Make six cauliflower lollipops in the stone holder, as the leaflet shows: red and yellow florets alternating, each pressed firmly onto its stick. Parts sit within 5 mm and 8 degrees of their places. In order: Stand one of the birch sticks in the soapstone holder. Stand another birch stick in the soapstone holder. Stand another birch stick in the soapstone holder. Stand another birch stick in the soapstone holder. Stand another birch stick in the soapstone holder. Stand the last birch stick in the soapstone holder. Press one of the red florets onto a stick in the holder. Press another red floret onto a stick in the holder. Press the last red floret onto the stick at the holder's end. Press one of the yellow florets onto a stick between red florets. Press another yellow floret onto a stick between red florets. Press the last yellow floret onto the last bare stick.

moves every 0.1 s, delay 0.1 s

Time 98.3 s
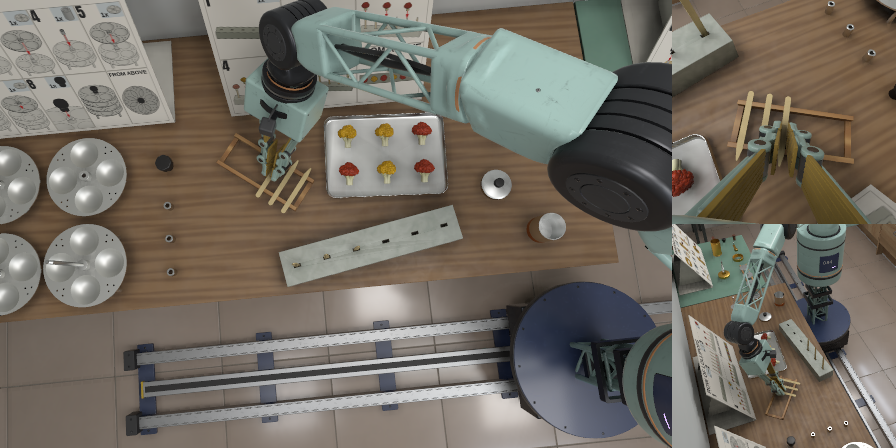C582 R468734316478590464414500552009e572603286

R504473497503501504500
R509465493505501507500
R514466490508502508500
R515474489510502508500
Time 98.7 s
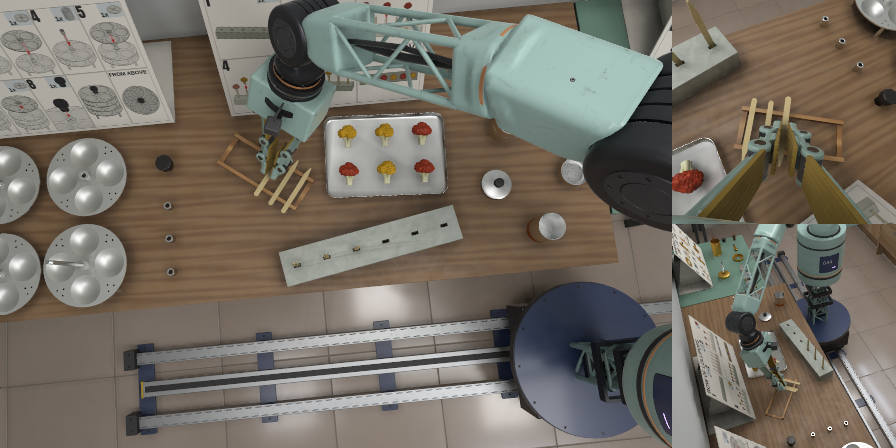C582 R469725315472590467415493552009e576588283

R517479486512501508500
R521480484514501507500
R524481483517501505500
R524484482518500504500
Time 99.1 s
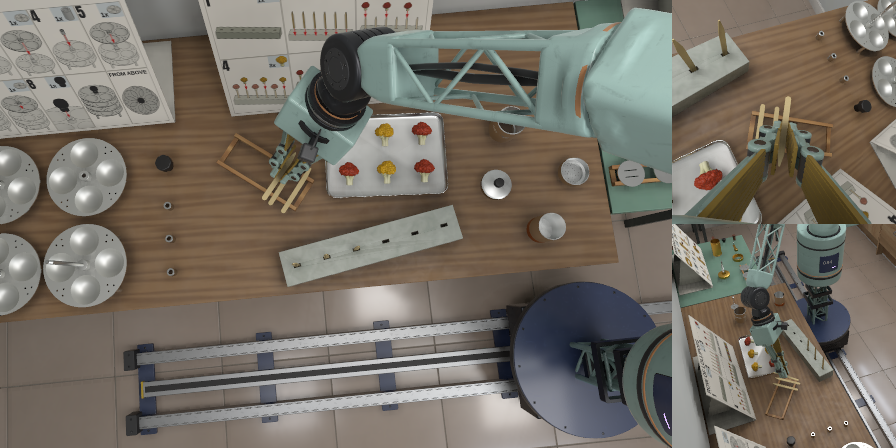C582 R477715309458589484419472552009e586562272

R523487481518500502500
R523490482518499500500
R522492481519498498500
R522495482519498497500
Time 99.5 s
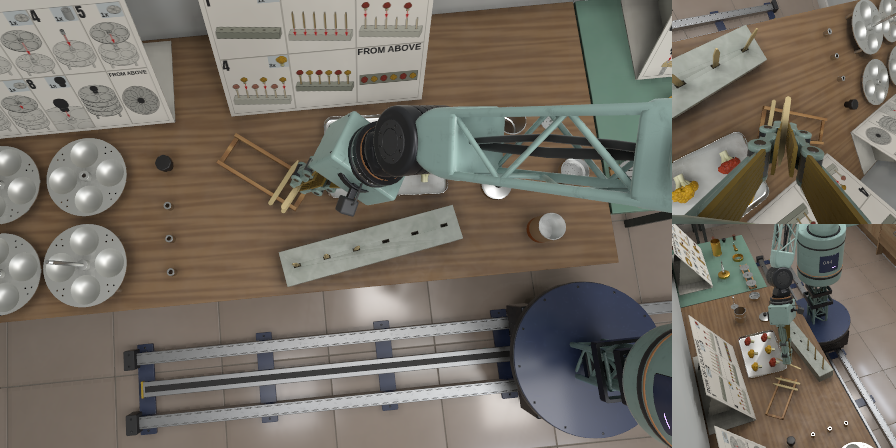C582 R487708302452588508422454542009e593544257

R521497482519498496500
R524502483518498496500
R526504484518498495500
R523503485518497494500
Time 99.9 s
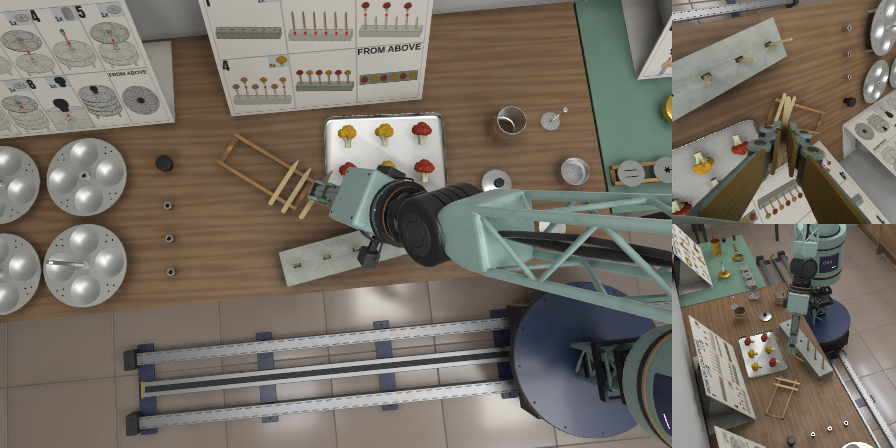C582 R496705295455584530419447526009e594536243

R520501485519497493500
R518501486518498492500
R517501486518498492500
R516502487518498491500
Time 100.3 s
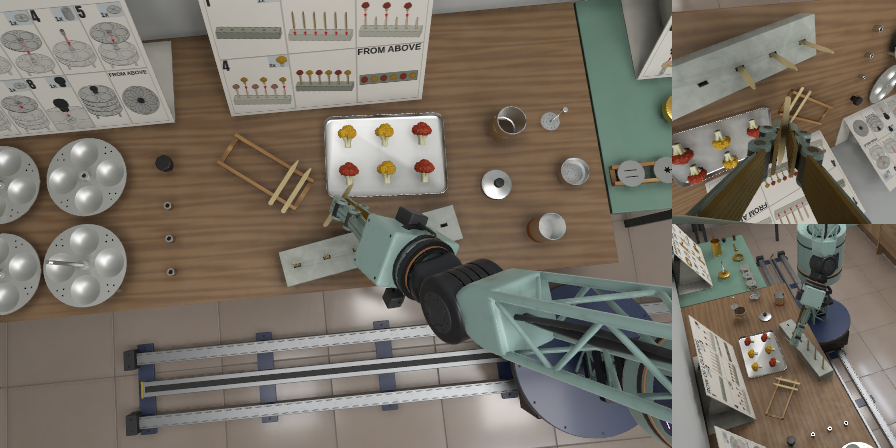C582 R506705288459577549414449507009e591534231

R515502487517498491500
R514503487517498491500
R513503488517498490500
R512504487517498490500
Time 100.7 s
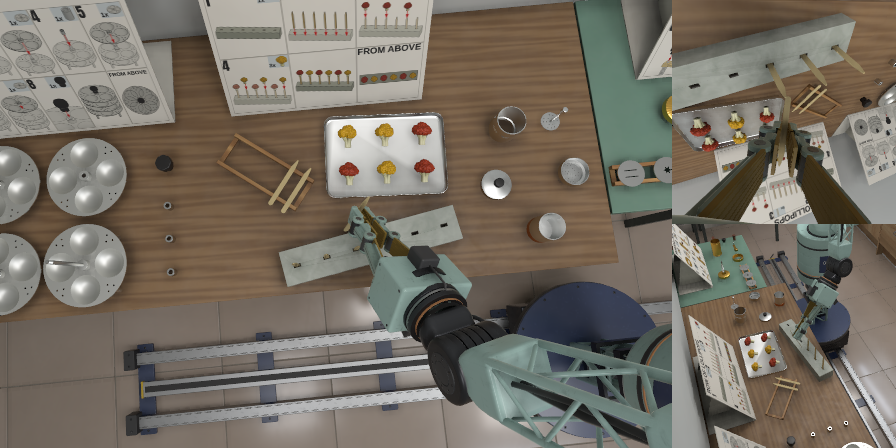C582 R514705283464567565409460491009e585537220

R512504488517499490500
R512506488517498490500
R511507488516498490500
R511508488515499490500
